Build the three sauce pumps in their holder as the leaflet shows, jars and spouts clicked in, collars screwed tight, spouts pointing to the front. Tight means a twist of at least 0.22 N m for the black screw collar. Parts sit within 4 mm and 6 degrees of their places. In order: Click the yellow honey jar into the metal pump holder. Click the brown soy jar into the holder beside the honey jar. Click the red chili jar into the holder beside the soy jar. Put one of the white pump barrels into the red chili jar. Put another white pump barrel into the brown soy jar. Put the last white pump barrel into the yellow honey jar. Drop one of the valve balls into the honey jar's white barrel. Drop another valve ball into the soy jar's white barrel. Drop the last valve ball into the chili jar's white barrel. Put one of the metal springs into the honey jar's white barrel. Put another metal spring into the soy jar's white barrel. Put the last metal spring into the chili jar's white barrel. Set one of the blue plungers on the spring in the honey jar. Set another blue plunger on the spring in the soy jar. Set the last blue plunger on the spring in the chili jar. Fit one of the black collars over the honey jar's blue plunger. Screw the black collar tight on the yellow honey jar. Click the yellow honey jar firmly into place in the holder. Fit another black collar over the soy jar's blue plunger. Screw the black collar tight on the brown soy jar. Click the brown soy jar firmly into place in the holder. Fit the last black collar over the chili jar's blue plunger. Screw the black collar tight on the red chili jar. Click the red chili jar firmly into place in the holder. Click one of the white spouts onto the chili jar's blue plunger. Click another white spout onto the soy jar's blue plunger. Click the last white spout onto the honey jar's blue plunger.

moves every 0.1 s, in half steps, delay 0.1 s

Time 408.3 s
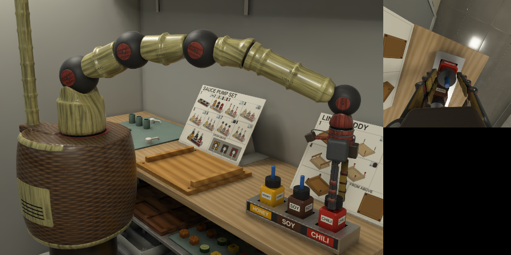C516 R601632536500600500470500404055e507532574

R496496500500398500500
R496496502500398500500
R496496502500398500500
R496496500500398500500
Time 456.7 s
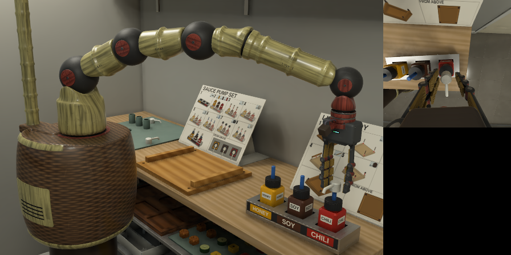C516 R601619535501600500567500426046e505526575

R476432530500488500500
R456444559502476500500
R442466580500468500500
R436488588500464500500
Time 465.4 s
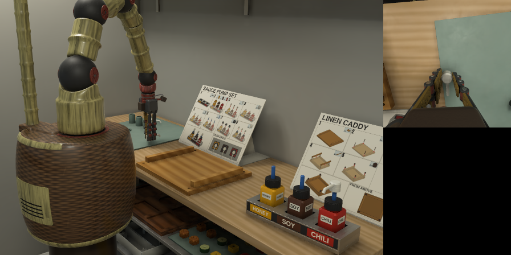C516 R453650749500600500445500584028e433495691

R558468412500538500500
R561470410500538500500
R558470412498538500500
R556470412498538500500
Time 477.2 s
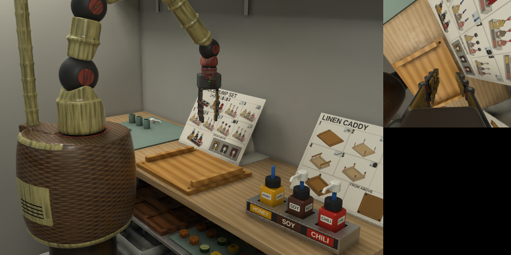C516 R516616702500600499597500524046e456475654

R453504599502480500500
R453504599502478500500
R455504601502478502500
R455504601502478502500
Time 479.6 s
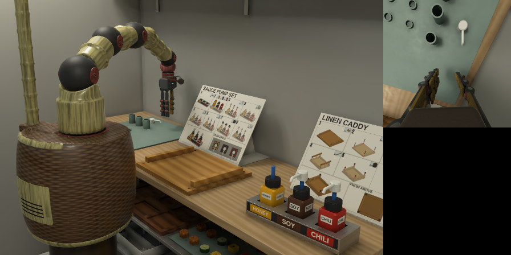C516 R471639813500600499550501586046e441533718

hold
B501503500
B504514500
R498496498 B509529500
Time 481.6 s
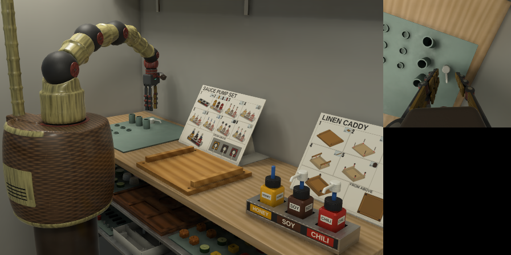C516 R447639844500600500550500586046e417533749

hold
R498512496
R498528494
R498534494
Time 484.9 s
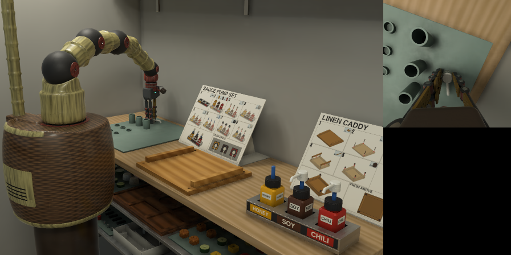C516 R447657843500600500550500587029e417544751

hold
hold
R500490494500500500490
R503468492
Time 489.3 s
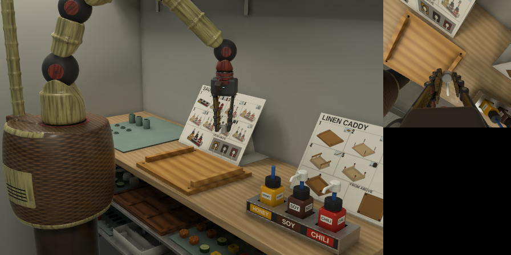C516 R533612646499600501595501468028e451479645

R541488399498520498500
R541488399498520500500
R543488399498522500500
R543490399498522498500
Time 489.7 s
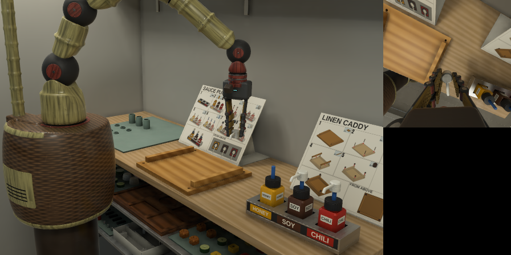C516 R543610624499600500589501454028e457484635

R544488397498520498500
R542488397500520498500
R541488399500520498500
R541490399498520500500
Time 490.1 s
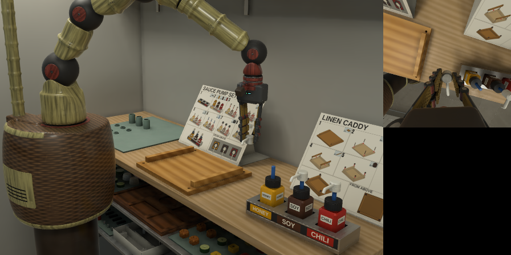C516 R553608602500600501581501441028e464491624

R541490399498520500500
R541492399498520498500
R537498404498520498500
R525518436498514498500
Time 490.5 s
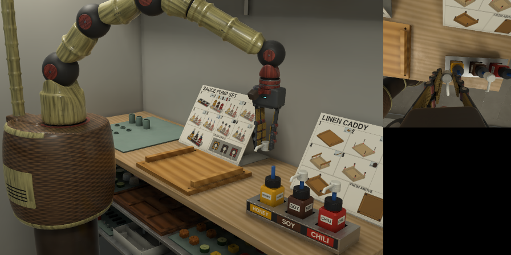C516 R562607580500600501571501430028e471503613

R510534469
R500526494498502498500
R496506502
hold
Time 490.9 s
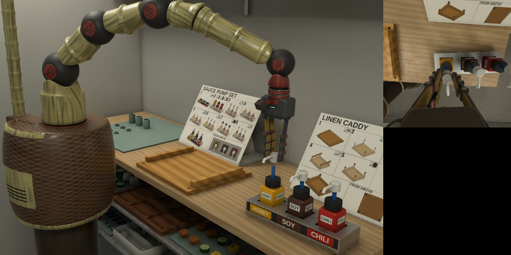C516 R565613574500600500568500426028e473507611

hold
hold
hold
R496498502
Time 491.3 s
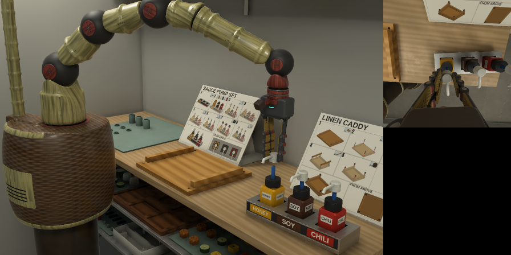C516 R565613574500600500568500427028e473507611

hold
hold
R496496502
hold
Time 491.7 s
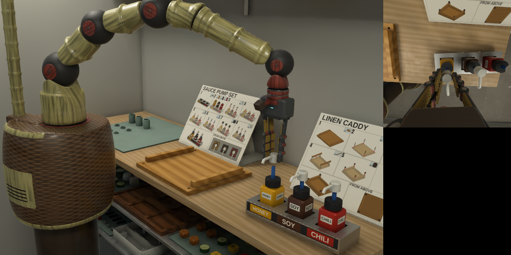C516 R565613574500600500568500427028e472507611

hold
R498508500500502500500
R498520500500506500500
R496526500
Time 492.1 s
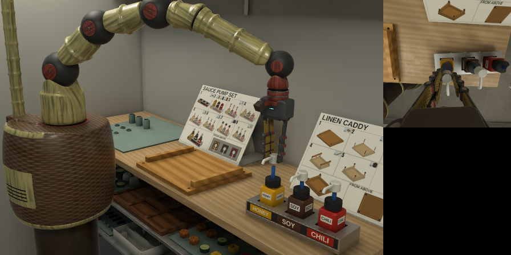C516 R565615574500600500566500425028e473509611

R496520500
R496516500
R496518500
R496518500
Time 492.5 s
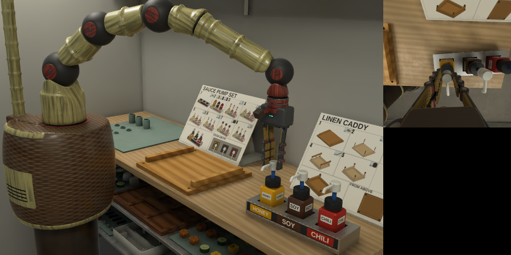C516 R565620574500600500566500425028e474510610

R494524502
R494524502
R494520502502500500500
R496512500
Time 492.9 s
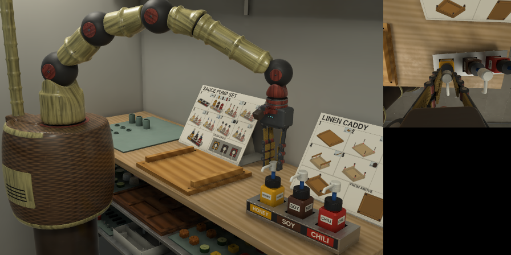C516 R565620574501600500566499425028e474511610

R496504500
R496496500
R496488500
hold
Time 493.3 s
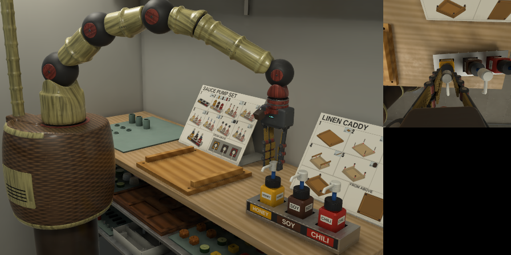C516 R565620574500600501566501425028e474511610

R496488500
hold
hold
R498496498
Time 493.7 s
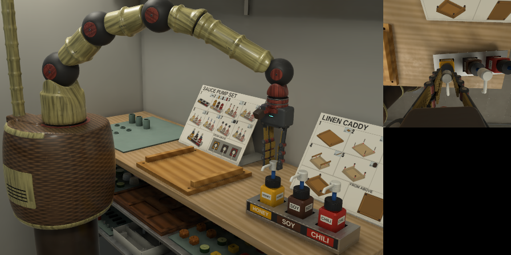C516 R565619574500600501566500425028e474510610

R498500498
R498502498
hold
hold
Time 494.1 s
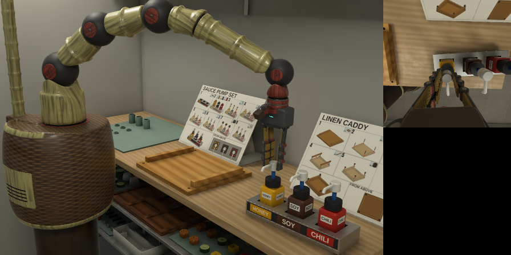C516 R565620574500600501566501425028e474511610

hold
R498498498498500500518
hold
hold
hold
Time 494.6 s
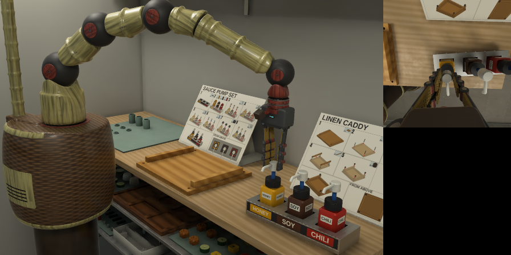C516 R565620574499600501566501425028e475511610

hold
R496496500500500498500
hold
hold
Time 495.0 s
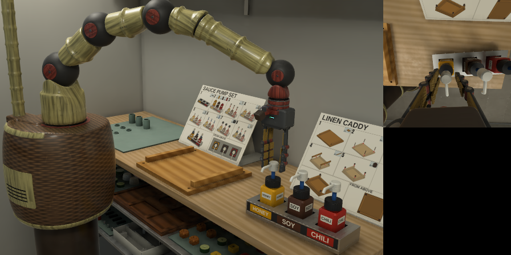C516 R566620574500600500566500425046e474511610

R496484502
R496462500
R482442505
R455436517
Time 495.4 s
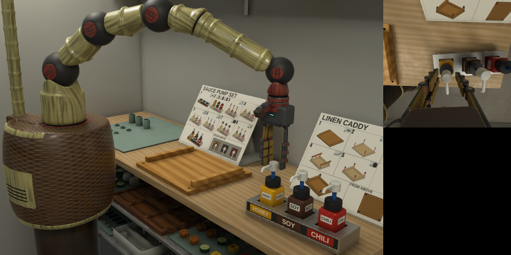C516 R565615574501600500566500425046e472506611

R430442527
R413452532
R409460534500500502500
R411462534
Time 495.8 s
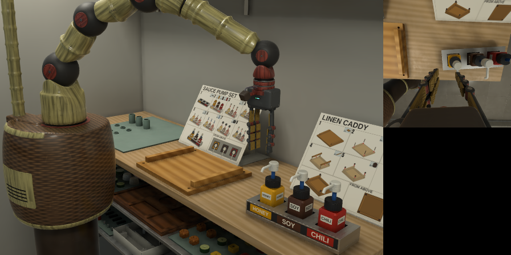C516 R551605580501600500566499425046e459489616

R422468528
R438476522
R461484513
R481492507
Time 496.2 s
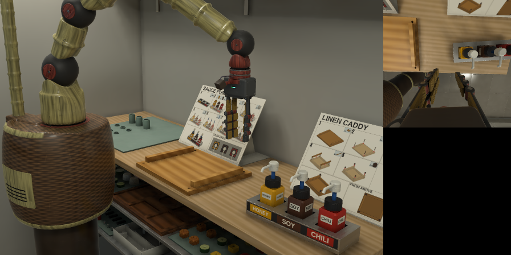C516 R536599586501600500566499425046e449479620

hold
hold
hold
R496494500
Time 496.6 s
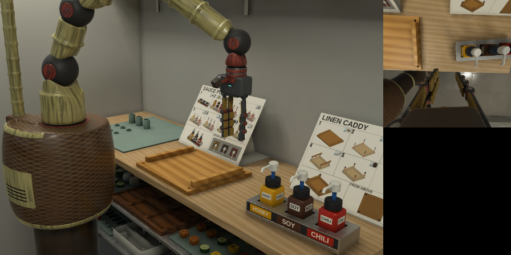C516 R535599586500600500566500425046e449479620

hold
R494492500
hold
hold
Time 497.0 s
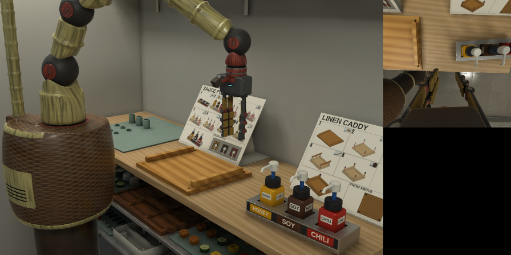C516 R535598586500600500566500425046e449479620

hold
hold
hold
hold
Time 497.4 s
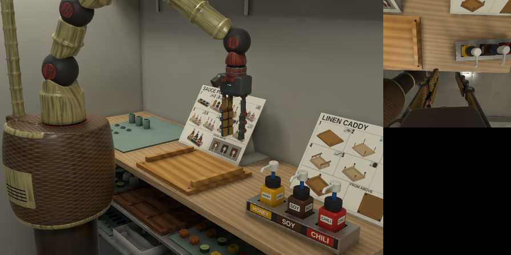C516 R535598586500600500566500425046e449479620

hold
hold
hold
hold
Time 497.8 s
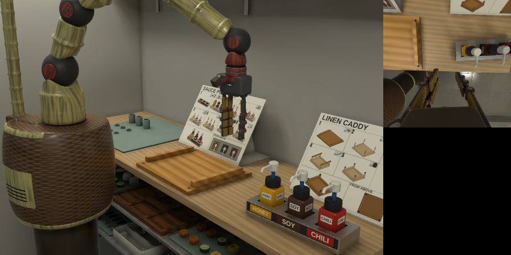C516 R535598586500600500566500425046e449479620

done
